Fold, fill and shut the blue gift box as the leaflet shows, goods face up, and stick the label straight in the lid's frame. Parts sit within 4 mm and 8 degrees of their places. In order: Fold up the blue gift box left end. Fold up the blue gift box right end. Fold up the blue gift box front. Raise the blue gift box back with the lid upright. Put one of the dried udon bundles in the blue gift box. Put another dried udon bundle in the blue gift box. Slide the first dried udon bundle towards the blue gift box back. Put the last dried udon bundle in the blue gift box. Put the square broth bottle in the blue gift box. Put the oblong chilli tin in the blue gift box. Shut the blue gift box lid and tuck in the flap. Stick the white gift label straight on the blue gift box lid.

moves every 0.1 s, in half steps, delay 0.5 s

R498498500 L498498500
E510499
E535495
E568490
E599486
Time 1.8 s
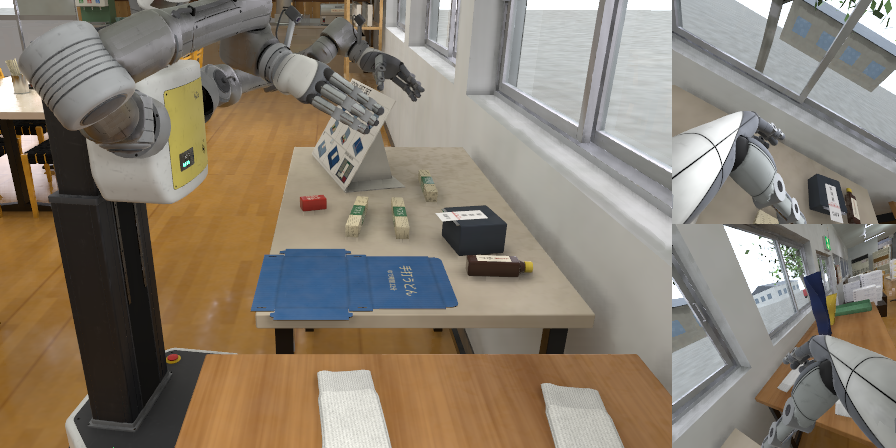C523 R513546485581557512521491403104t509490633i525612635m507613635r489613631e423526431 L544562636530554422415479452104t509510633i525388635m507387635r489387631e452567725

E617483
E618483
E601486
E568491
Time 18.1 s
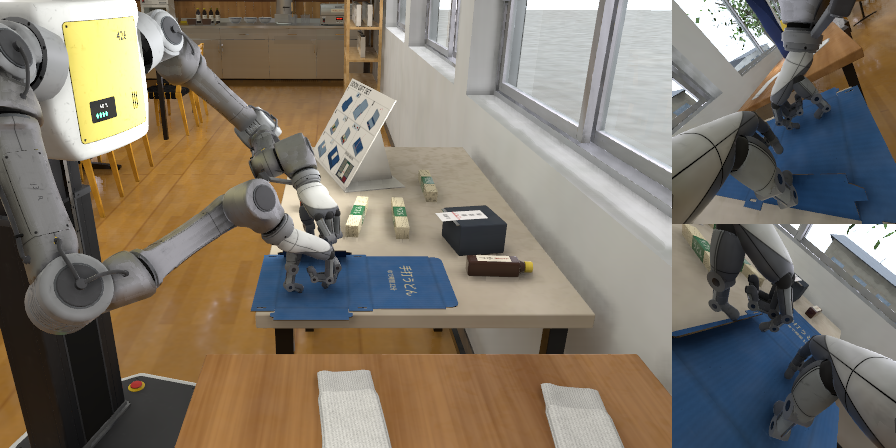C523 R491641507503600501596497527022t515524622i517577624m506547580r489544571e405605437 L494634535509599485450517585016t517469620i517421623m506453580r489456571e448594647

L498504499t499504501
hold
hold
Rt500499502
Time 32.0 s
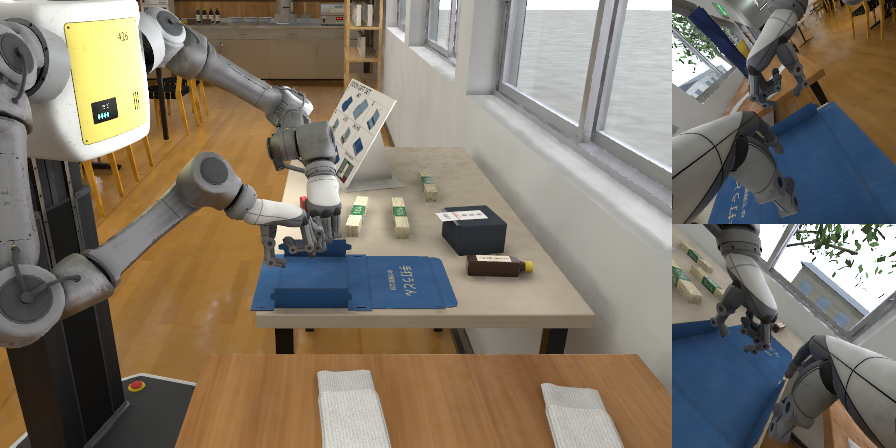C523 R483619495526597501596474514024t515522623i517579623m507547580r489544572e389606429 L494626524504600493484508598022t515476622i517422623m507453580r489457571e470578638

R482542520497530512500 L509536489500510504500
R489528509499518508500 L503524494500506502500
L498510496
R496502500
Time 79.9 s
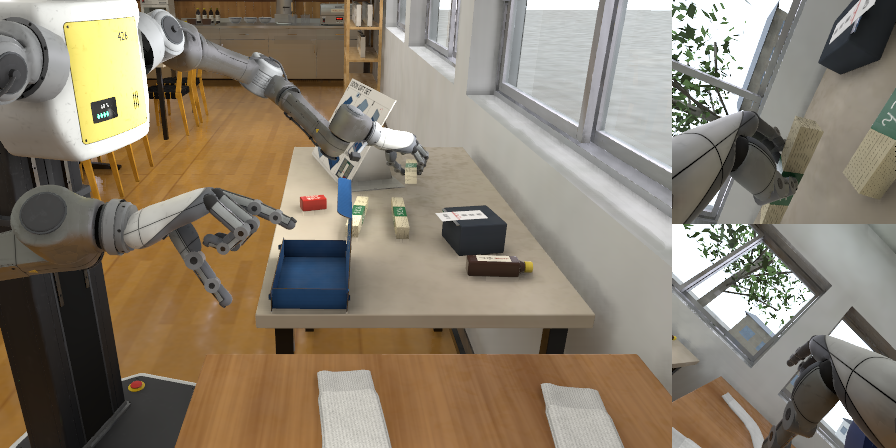C523 R478577411576564494564425515074t509490633i516612634m507547580r489544571e338581406 L553618631536582544407529522027t515472634i526430635m507429635r489454560e448560673

Lt500478494
Lt500478493
Lt500478493
Lt500478493
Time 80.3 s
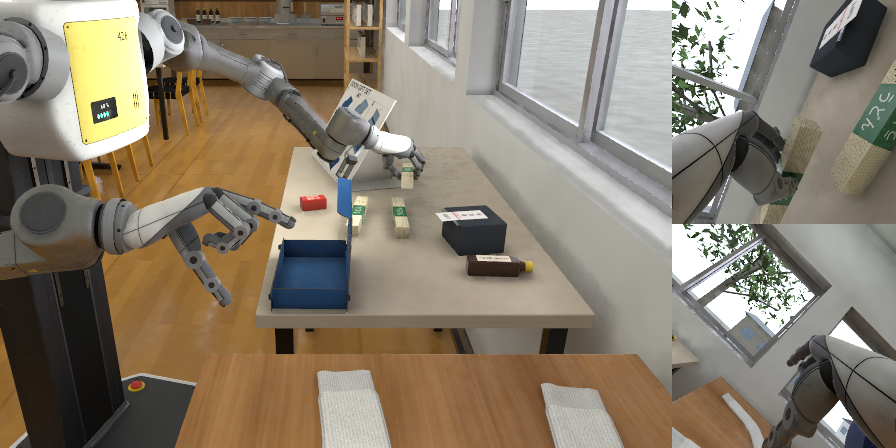C523 R477577411576564494564425515074t509490633i516612634m507547580r489544571e338581406 L551619628534582545406527522027t515472634i526430635m507429635r489454560e449561672

R498492500 L498490500t500478493
R498478500e504482498 L498476500t500478494e504482498
R498464500e504466500 L498462500t500478494e504466498
R496456500e502456500 L498454500t500478494e504458498
R496460500e502460500 L496458500t500478493e502462496
R498470500e502470502 L498468500t500478493e502470496
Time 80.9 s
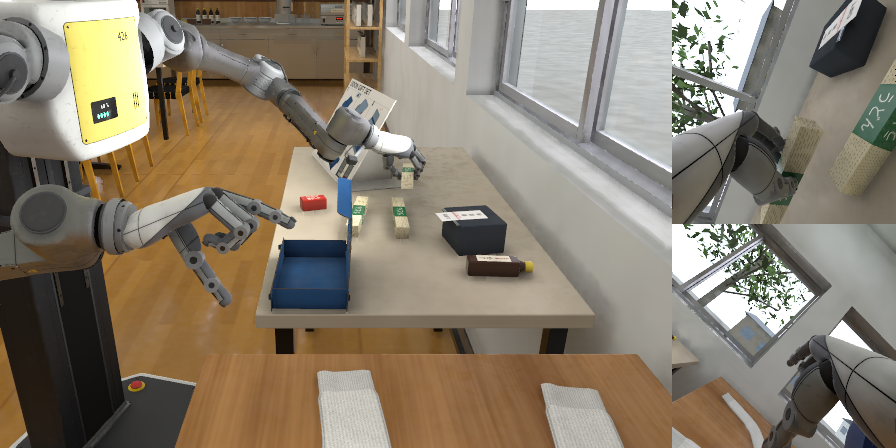C523 R477577411576564494564425515074t509490633i516612634m507547580r489544571e338581406 L551619628534582545406527522027t515472634i526430635m507429635r489454560e449561672

L498484500t500478493
Lt500478493
R498498500 Lt500478494
Lt500478494
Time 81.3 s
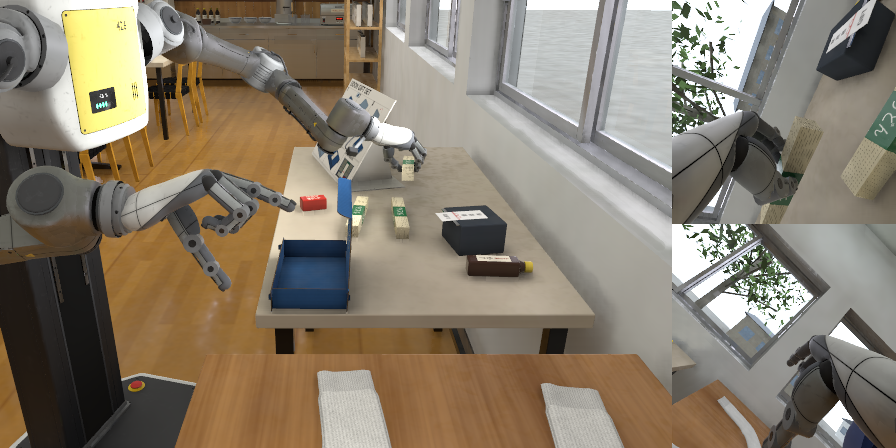C523 R477570411576564494564425515074t509490633i516612634m507547580r489544571e338575406 L551613628534582545406527522027t515472634i526430635m507429635r489454560e449555672

Lt500478494
Lt500478493
Lt500478493 B502496499
Lt500478493 B509486498
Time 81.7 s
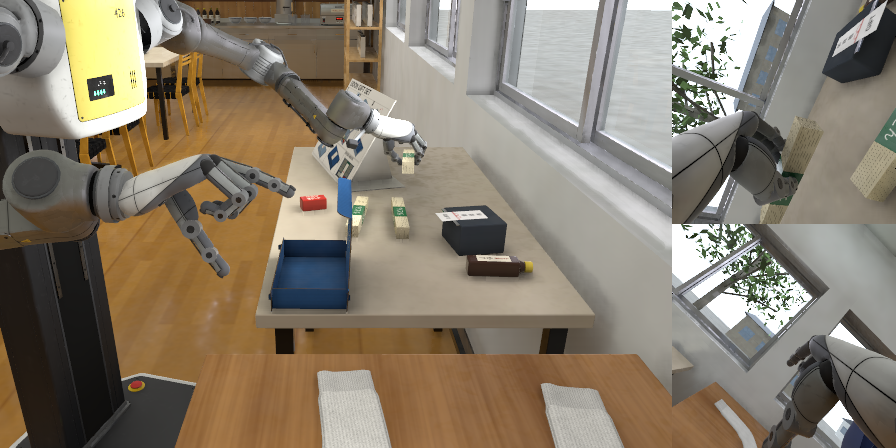C523 R478567411576564494564425515074t509490633i516612634m507547580r489544571e338571406 L551609628534583545406527522027t515472634i526430635m507429635r489454560e449551672

Lt500478493 B517473496
Lt500478494i499509498 B523464495
Lt500478494 B524463494
Lt500478493 B519469495
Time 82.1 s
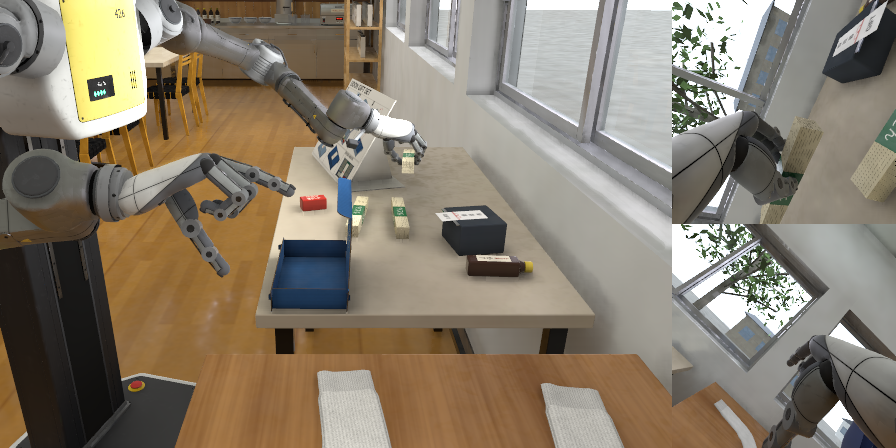C523 R477567411576564494564425515074t509490633i516612634m507547580r489544571e338571406 L551609628534582545406527522027t515472634i526430635m507429635r489454560e449551672

Lt500478493 B511482498
Lt500478493m500510496
Lt500478493
Lt500479494i498510497
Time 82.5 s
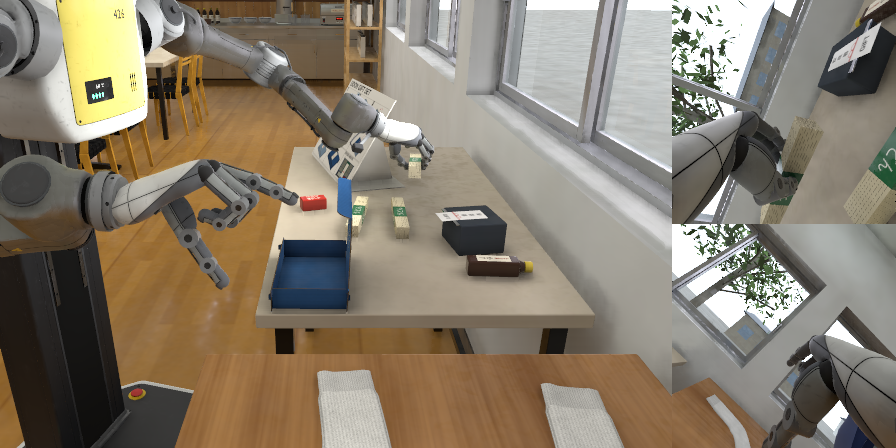C523 R480566399576564493564425515074t509490633i516612634m507547580r489544571e340571395 L555609615535583544406527523027t515472634i526430635m507429635r489454560e454551659

Lt500478494
Lt500478493
Lt500478493
Lt500478493
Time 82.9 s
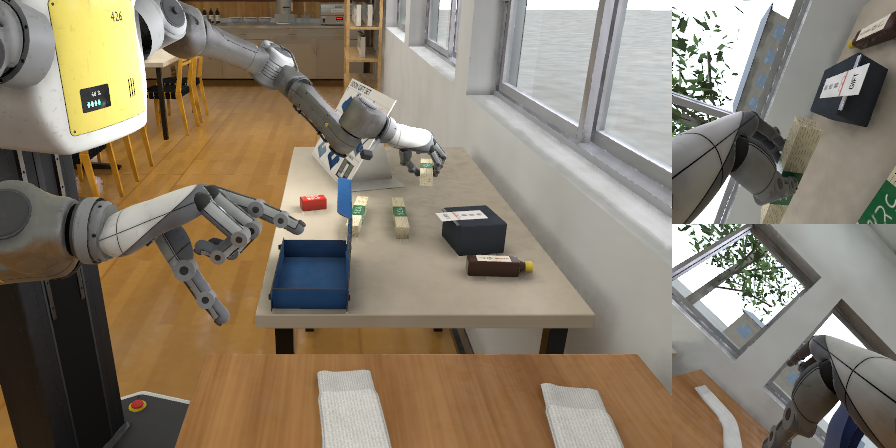C523 R481567387576564493564425514074t509490633i516612634m507547580r489544571e341571386 L559608603535582545407527524027t515472634i526429636m507429635r489454560e457551649

Lt500478493
Lt500478493
Lt500478493
L496496498500500498500t500478493
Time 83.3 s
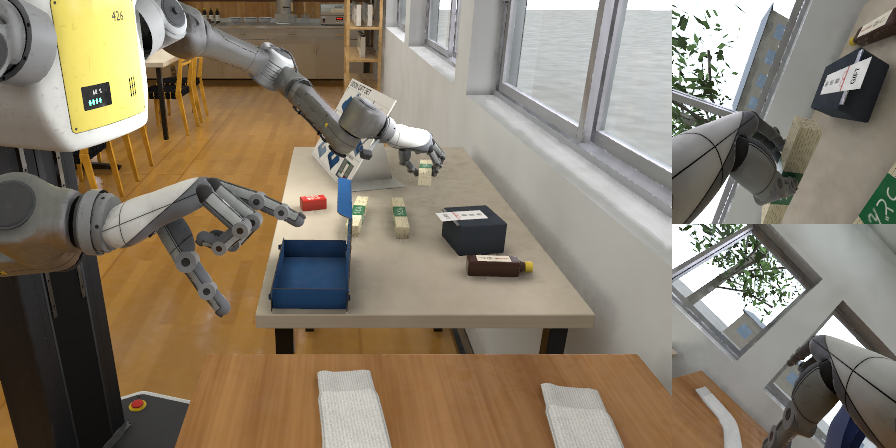C523 R482567388576564493565425514074t509490633i516612634m507547580r489544571e342571386 L559609604535583544407527524027t515472634i526430635m507429635r489454560e458551649

L484486500495502488500t500478493
L468474501487506475500t501478493
L439470498482508464500t501478493
L409474492479510458500t501478493
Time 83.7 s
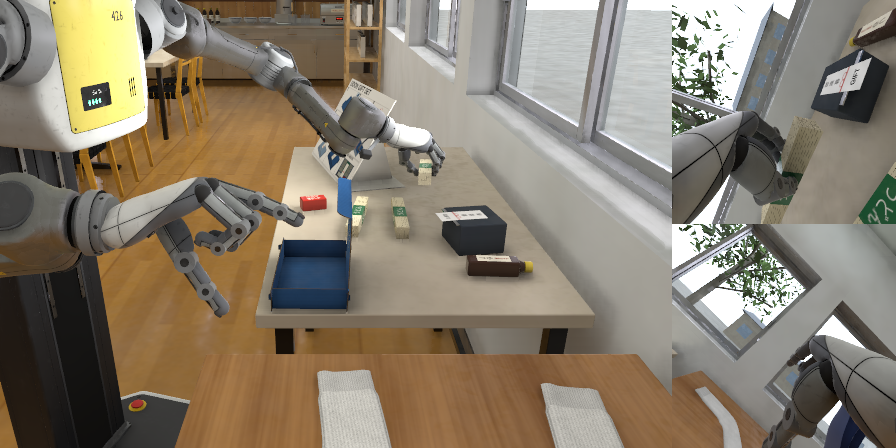C523 R481567388576564493564425514074t509490633i516612634m507547580r489544571e341571386 L559609604535582544407527524027t515472634i526430635m507429635r489454560e457551649

L385484480481510456500t501478494i499509498e405526534
L372494467485510457500t501478494e408534522
L368502452488510463500t501478493e418546507
L373508437491508469500t501478493e431560491
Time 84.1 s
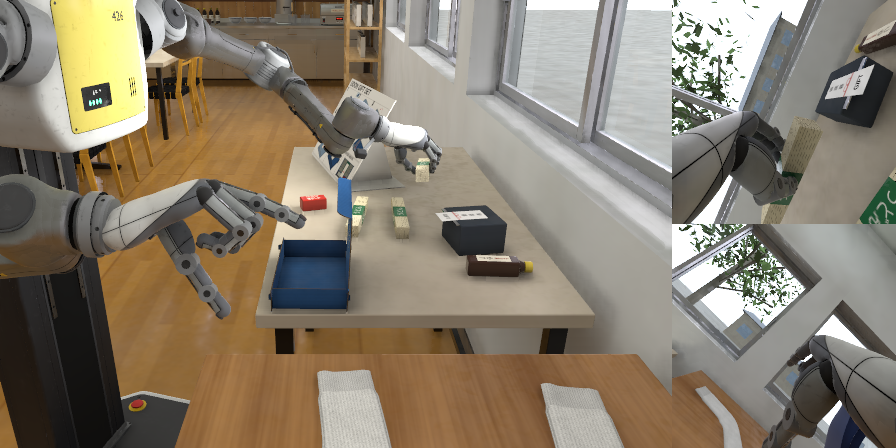C523 R482567388576564493565425514074t509490633i516612634m507547580r489544571e342571386 L556606604543581540410536524027t515472634i526430635m507429635r489454560e453551652

L383512424497504476500t501478493e445578474
L394516411500502484500t501478493e457588456
L406518395503498492500t501478493e467600439
L417518386508496499500t501478494e475608418
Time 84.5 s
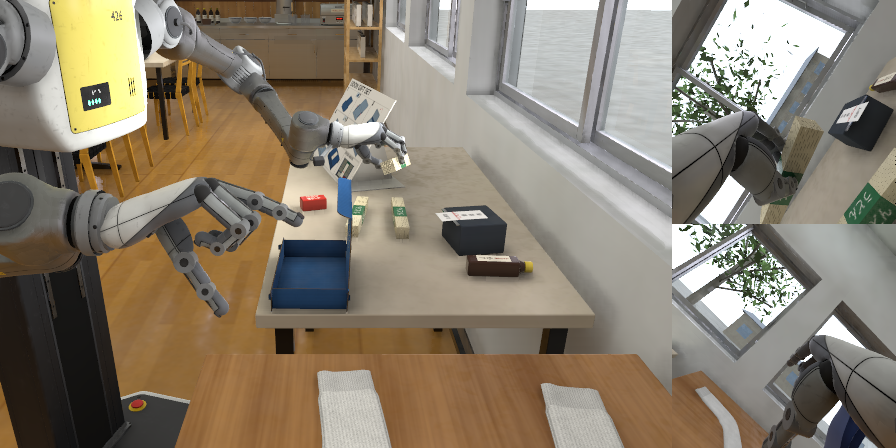C523 R481567388576564493564425514074t509490633i516612634m507547580r489544571e342571386 L534602599569568525428565524027t515472634i526430636m507429635r489454560e433556660

L432518376511494507500t501478494e483612397
L448518369512494515500t501478494e491612376
L463520363512492523500t501478493e500608353
L475520362513488527500t501478493e508596332
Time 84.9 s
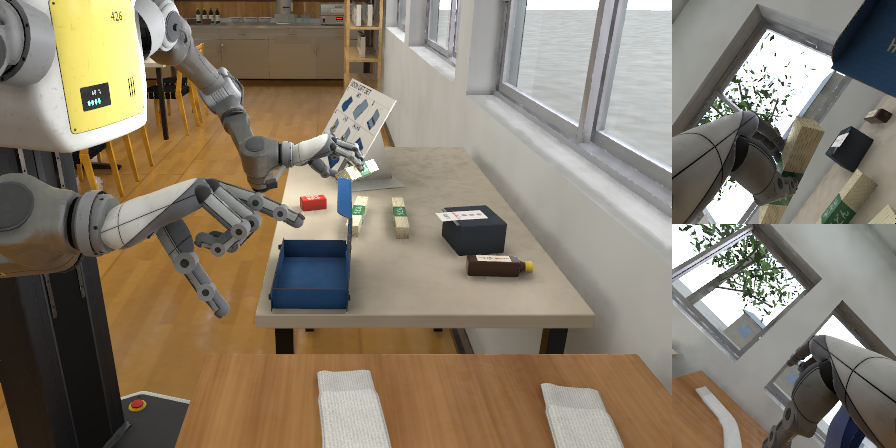C523 R481567388576564493565425514074t509490633i516612634m507547580r489544571e342571386 L510604583581555520441577524027t515472634i526430636m507429635r489454560e420571655

L489518362514484533500t501478493e514578311
L499518363514484539500t501478493e519556301
L507520377512484541500t501478493e522532309
L513522396512482541500t501478494e522510329
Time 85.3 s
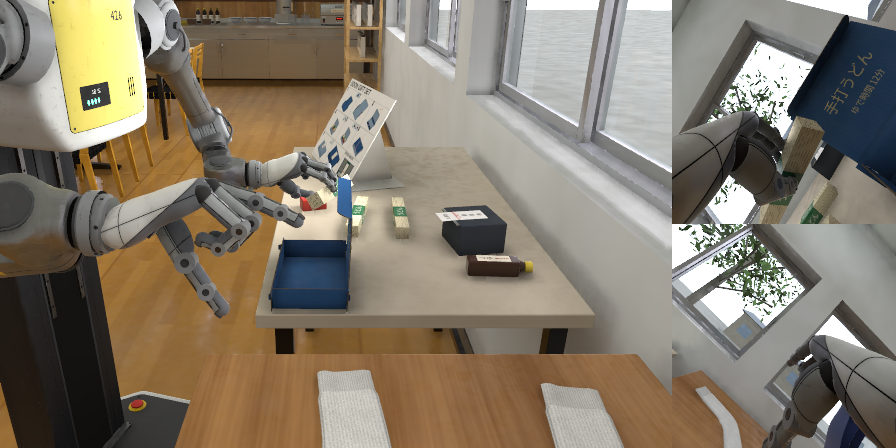C523 R481567388576564493565425514074t509490633i516612634m507547580r489544571e342571386 L495608557578557528437573526027t515472634i526430636m507429635r489454560e416595634

L512524428510484535500t501478494e518496369
L507524457507486529500t501478494
L504516481504492518500t501478493
L499504494501498508500t501478493
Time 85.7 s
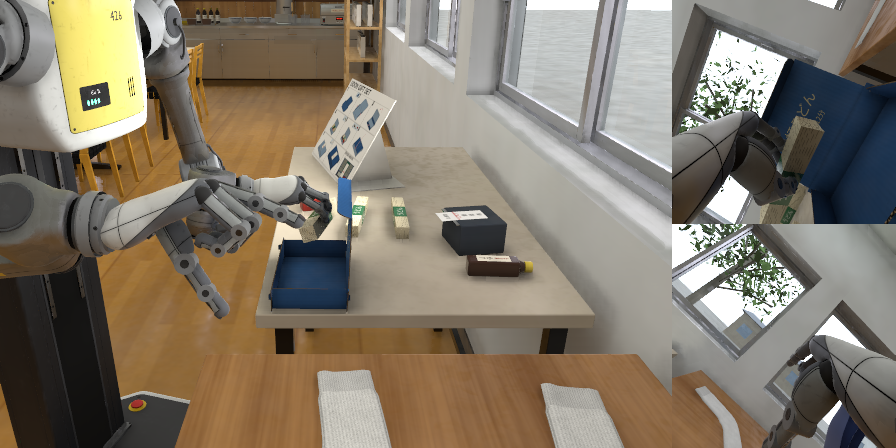C523 R481567388576564493565425514074t509490633i516612634m507547580r489544571e342571386 L492614528558569543419553525027t515472634i526430636m507429635r489454560e418612594

L500498500500500502500t501478493
L500498502t501478493
Lt501478493
L498498502t501478494
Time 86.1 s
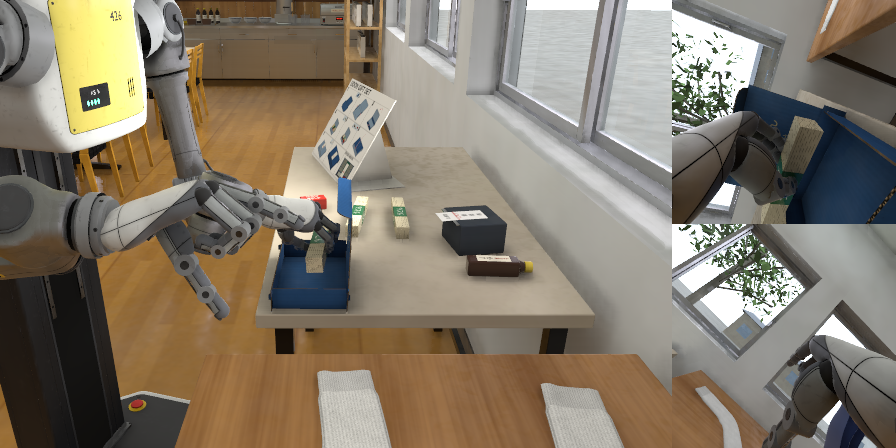C523 R481567388576564493565425514074t509490633i516612634m507547580r489544571e342571386 L494620511532577555405528517027t515472634i526430636m507429635r489454560e422612565

Lt501478494
Lt501478493
Lt501478493
Lt501478493
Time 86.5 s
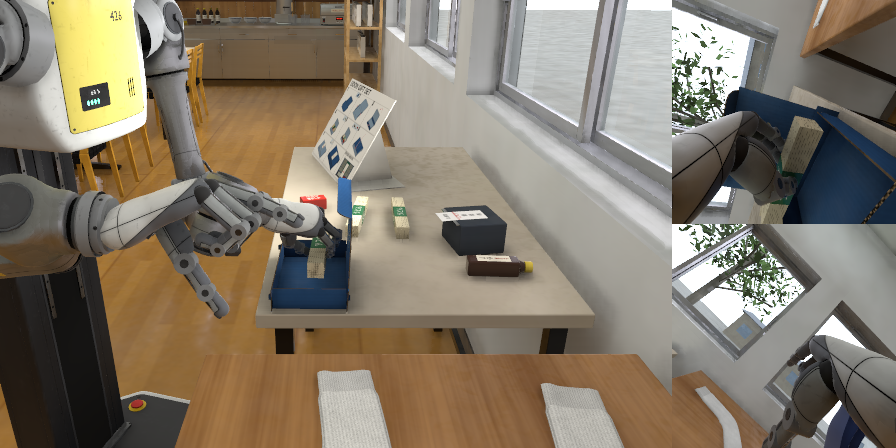C523 R481567388576564493564425514074t509490633i516612634m507547580r489544571e342571386 L494621510529578556404524516027t515472634i526430636m507429635r489454560e422612562

L498498504t501478493
Lt501478493
Lt502478493
Lt502478493
Lt502478494
L500498502t502478494
Lt502478494
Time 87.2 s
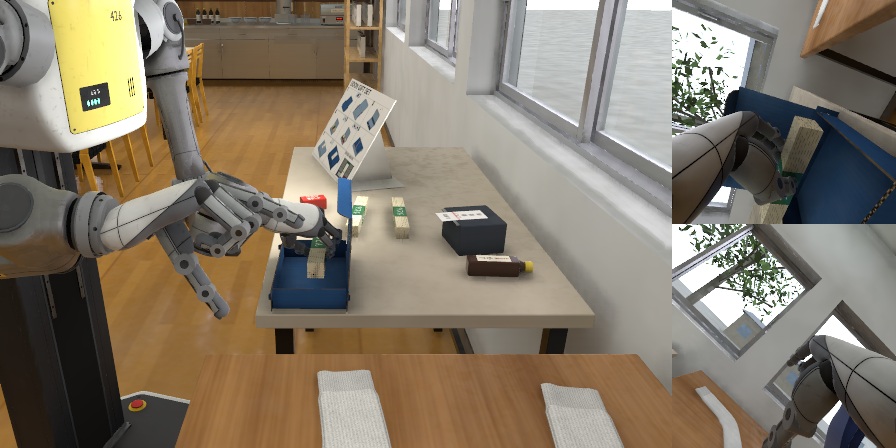C523 R481567388576564493564425514074t509490633i516612634m507547580r489544571e342571386 L494621510529578556404524516026t515472634i526430636m507429635r489454560e422612563

Lt502478493
Lt502478493
Lt502478493
Lt502478493
Lt502478493
Lt502478493
Lt502478493
Lt502478493
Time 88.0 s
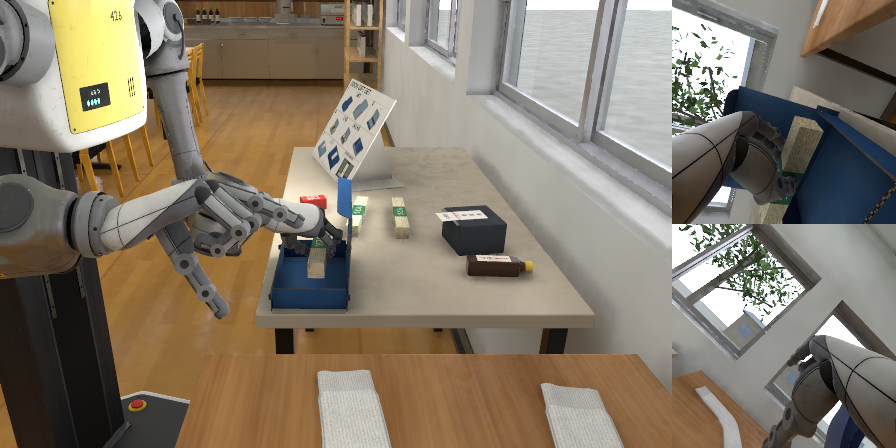C523 R481567388576564493564425514074t509490633i516612634m507547580r489544571e342571386 L494621510529578556404524516026t515472634i526429636m507429635r489454560e422612563

Lt502478494
Lt502478494
Lt502478493
Lt502478493
Lt502478493
Lt502478493
Lt502478493
Lt502478493
Lt502478493
Lt502478494
Lt502478494
Lt502478493
Lt502478493
L498504502502498502500t502478493
L498516502506496503500t502478493
L500526500506496501500t502478494
L500532500t502478494
L500534502t503478494
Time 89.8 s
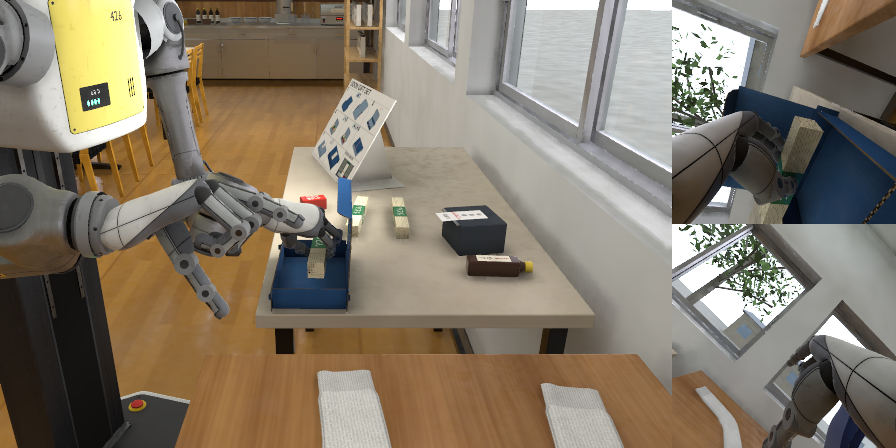C523 R481567388576564493564425514074t509490633i516612634m507547580r489544571e342571386 L494621510529578556404524516027t515472634i526430636m507429635r489454560e422612563

L500532504t503478493
L500528502t503478493
L498522502t503478493
L498518502t503478493
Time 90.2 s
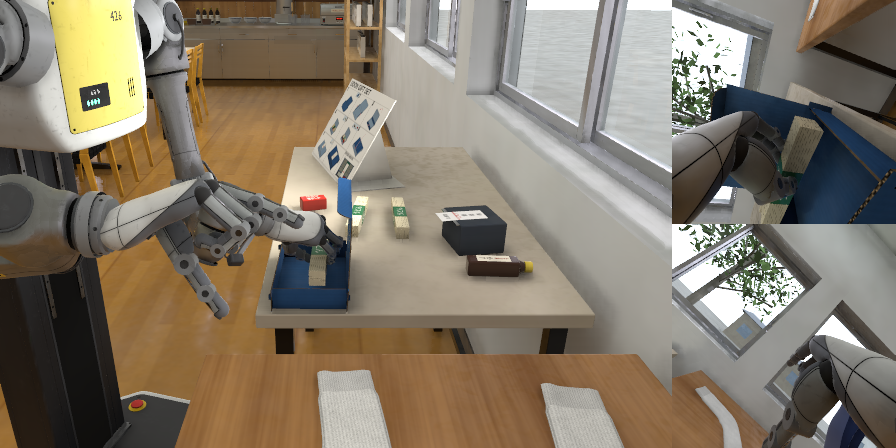C523 R481567388576564493565425514074t509490633i516612634m507547580r489544571e342571386 L494626510527576559404523514027t515472634i526430636m507429635r489454560e422612562

L498516502t503478493
L500510502t503478494
Lt503478494
L498498502t503478494
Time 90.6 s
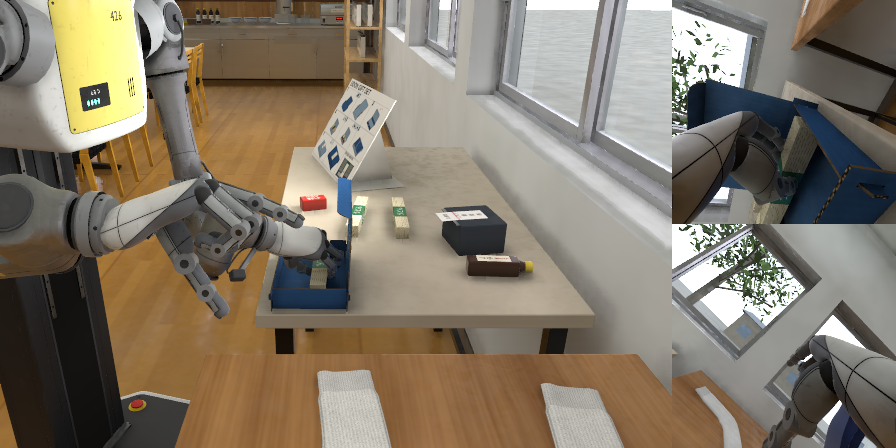C523 R481567388576564493564425514074t509490633i516612634m507547580r489544571e342571386 L494633510527576559404523514026t515472634i526429636m507429635r489454560e421612563

Lt503478493
L498498502t503478493
Lt503478493
hold
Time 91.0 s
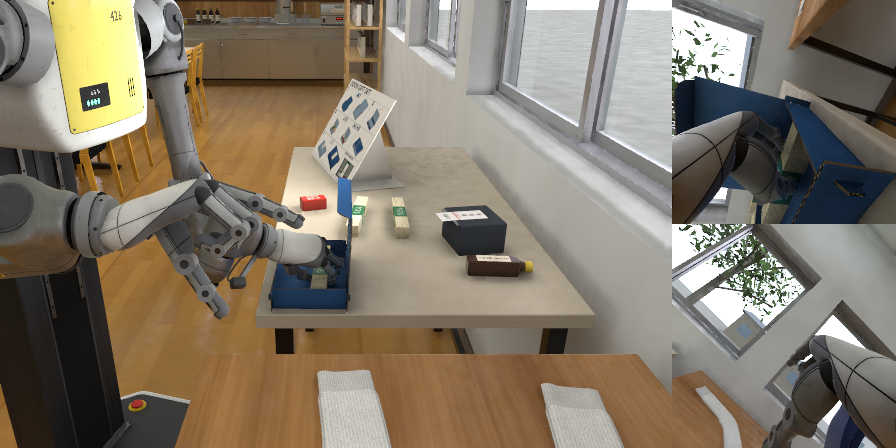C523 R481567388576564493564425514074t509490633i516612634m507547580r489544571e342571386 L494636510527576559404523514026t515472634i526429636m507429635r489454560e420613563

hold
Lt503480494m499509497
Lt501491498i499504499m499504499
Lt500501500i500499500m501500500
Lm500499500
Li500499500
L498500502t500500499i500499500m500499500
Lt500501500i500498500m500498500
Lt499504500i500496500m500496500
Li500497500
Lt500501500i500497500m500499500r500501504
Lt500499500r500501506
Lr500501506
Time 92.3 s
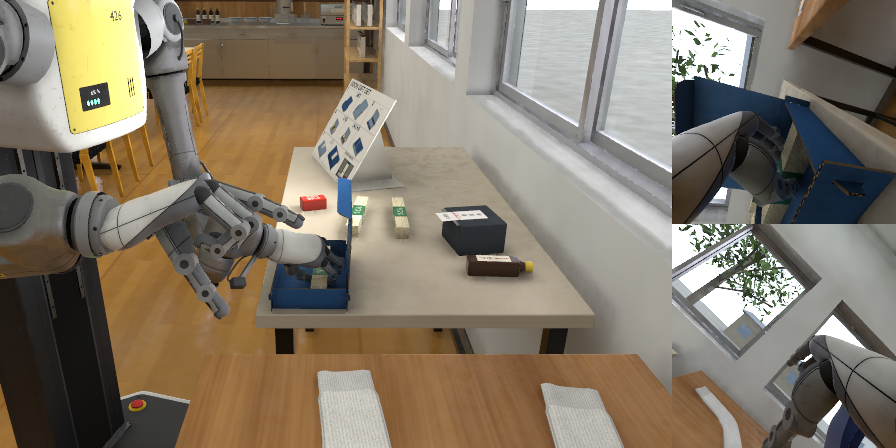C523 R481567388576564493564425514074t509490633i516612634m507547580r489544571e342571386 L494636510527576559404523514031t515474634i526427636m507426636r489454560e420613563

Lt500499500r500501506
L500494502r500501505
L500490502r500501504
L498480502e510498499
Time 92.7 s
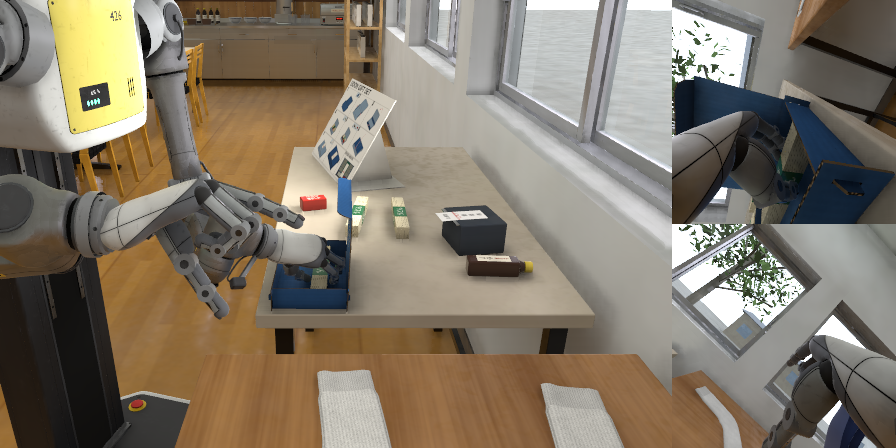C523 R481567388576564493564425514074t509490633i516612634m507547580r489544571e342571386 L494636510527576559404523514037t514477634i526423636m507423636r489455562e420613563

L498470502
L498460502
L498452502
L500460502
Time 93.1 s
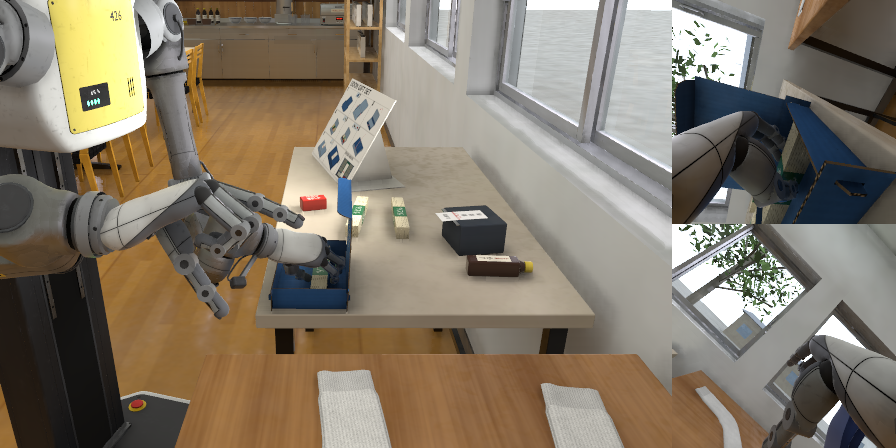C523 R481567388576564493564425514074t509490633i516612634m507547580r489544571e342571386 L494635511527576559404523514036t514476634i526423636m507424636r489456570e420613563

L500480502
L498492502
hold
hold
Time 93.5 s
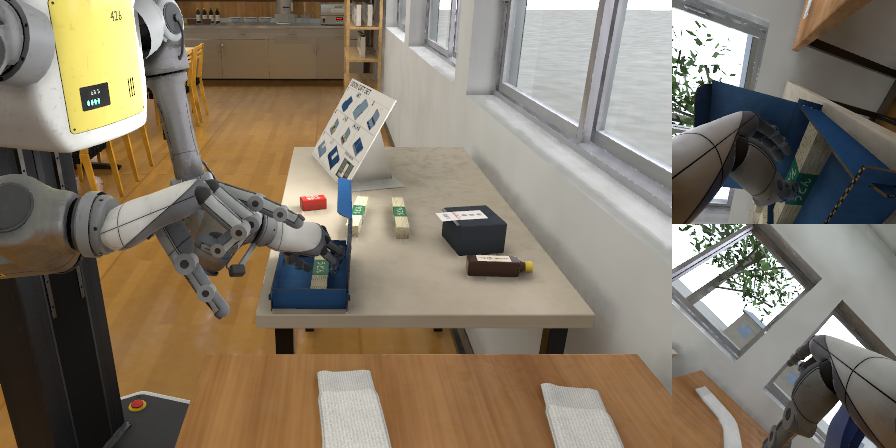C523 R481567388576564493564425514074t509490633i516612634m507547580r489544571e342571386 L494629511527576559404523514036t514476634i526423636m507424636r489456571e422612563

hold
hold
hold
hold
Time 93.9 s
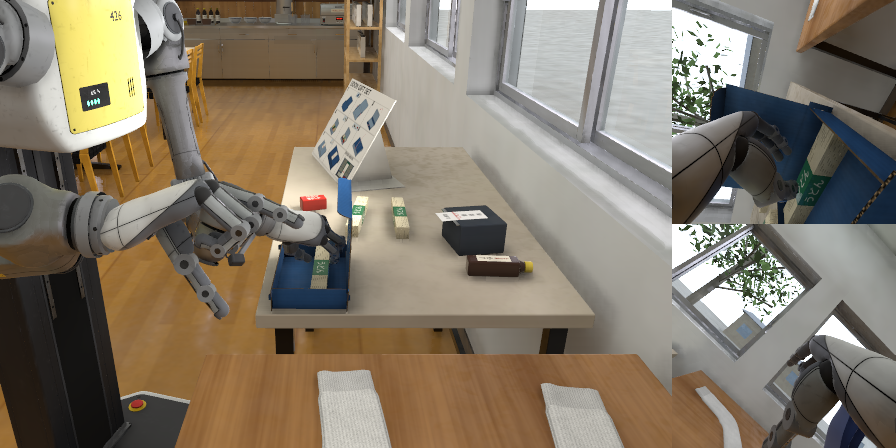C523 R481567388576564493564425514074t509490633i516612634m507547580r489544571e342571386 L494624511527576559404523514036t514476634i526423636m507424636r489456571e422612562

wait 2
L495482509495512492500t500501500i500499499m499498499
L488466519491526487500t499504500i500496499m499495500
L478468543490538483500t499505500i500495500m500494500
L472480561492548481500e491498658
L471490582498556482500e497476695
L472500596504560485500e503448717
L479506603511562493500e513414720
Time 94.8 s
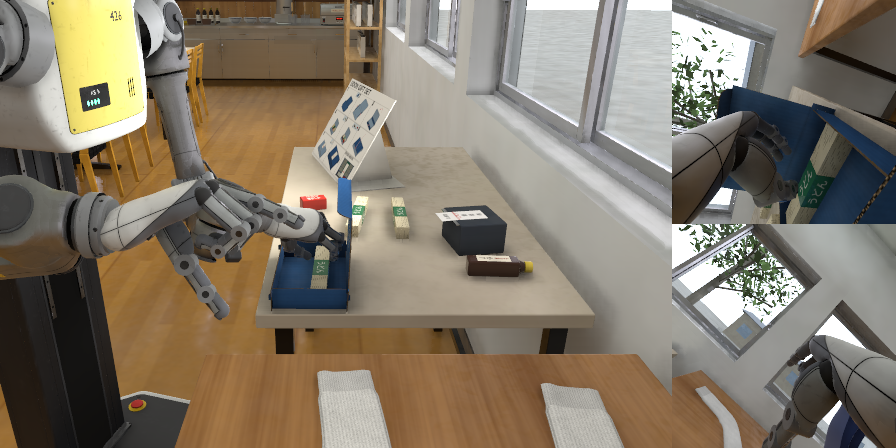C523 R481567388576564493564425514074t509490633i516612634m507547580r489544571e342571386 L494622511533576556406526520037t514476634i526422635m507423635r489456571e422612564

L485508606520562498500e524382709
L491506606524560501500e536354687
L495504603528558503500e541334661
L503502600531556507500e546320630
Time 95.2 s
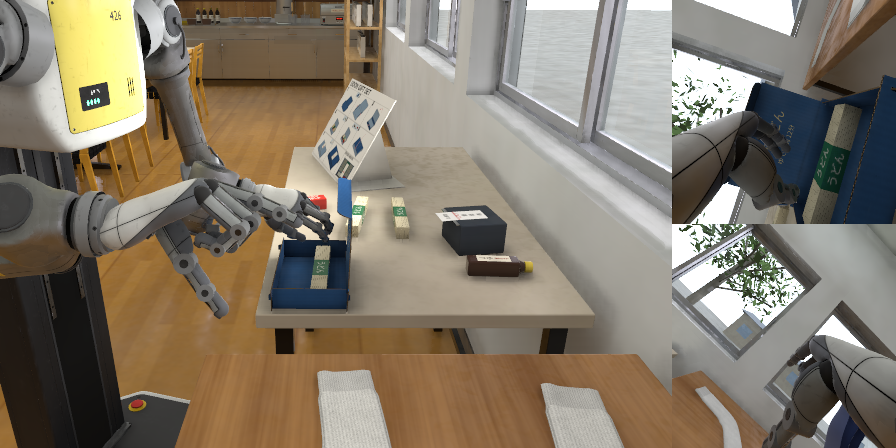C523 R481567388576564493564425514074t509490633i516612634m507547580r489544571e342571386 L489618524559572535423538551047t513481634i526418636m507417635r489456571e420611596

L508502598533554511500e547318600
L516498591536554512500e550322569
L519496586536554514500
L521494582536552516500
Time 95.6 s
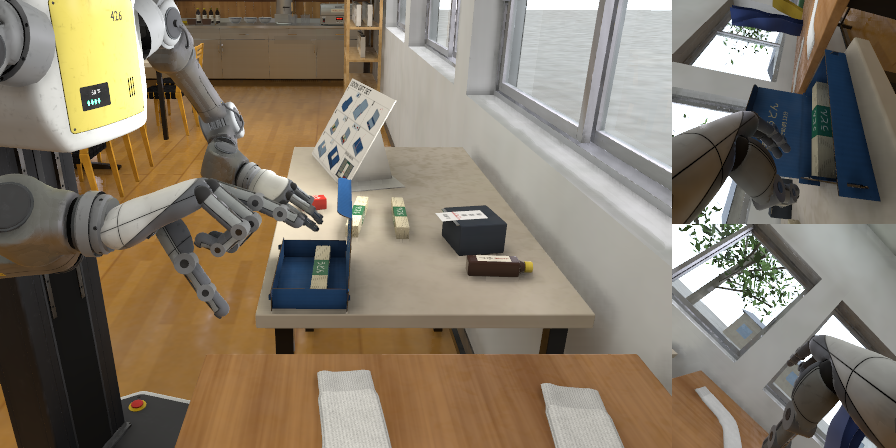C523 R481567388576564493564425514074t509490633i516612634m507547580r489544571e342571386 L487619545572567516455528585047t513481634i526418636m507417635r489456571e424588640

L522494574534550518500
L520494556526540515500
L518494540519528512500
L513494531515522510500
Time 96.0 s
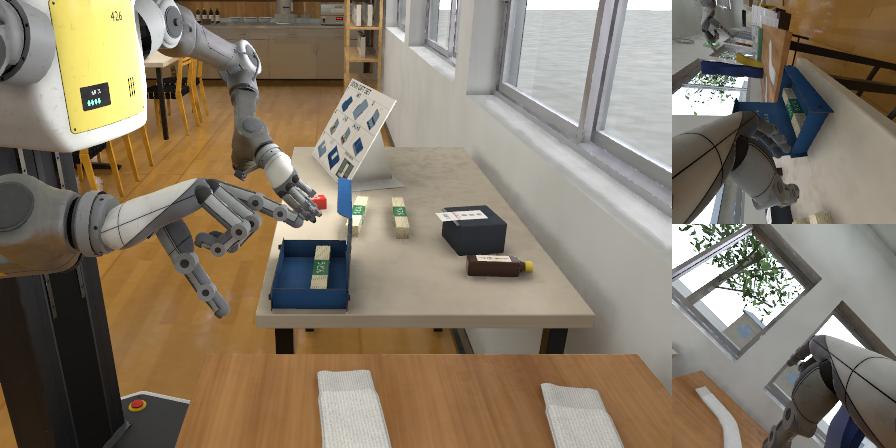C523 R481567388576564493564425514074t509490633i516612634m507547580r489544571e342571386 L489620564572570504492503600047t513481634i526418636m507417635r489456571e434551662

L513494529513520511500
L513496527513520511500
L513496525513520509500
L512496523513520509500
